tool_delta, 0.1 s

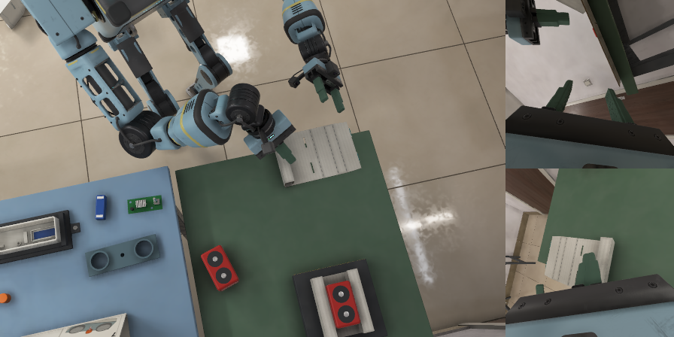R 86 1151 386, 54 77 -34, -76 28 -58, 0. L 204 1187 552, 17 -30 -94, 70 71 -9, 62. Camera 1227, 0 95 30, 100 0 0

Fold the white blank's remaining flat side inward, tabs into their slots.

R500500500 L498511496483502462500
